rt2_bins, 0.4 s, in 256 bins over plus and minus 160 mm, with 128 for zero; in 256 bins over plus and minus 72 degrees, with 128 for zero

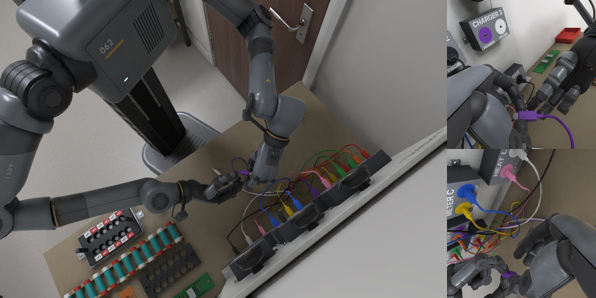R 475 -108 171, 42 90 10, 38 -7 -92, 24, tips 17 27 123, 25 67 124, 6 67 124, -13 41 67. L 498 -77 168, -29 -27 -92, -55 83 -7, 2, tips 17 -32 107, 25 -56 108, 6 -45 63, -14 -43 56. Base. Camera 587 -229 911, -25 23 -94, 82 56 -8

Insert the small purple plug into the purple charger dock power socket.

0 131 143 130 124 132 128 190 128 128 128 128 128 128 128 128 128 128 128 128 128 128 128 128 128 128 255 128 128 128 128 128 128 128 128 128 128 128 128 128 128 128
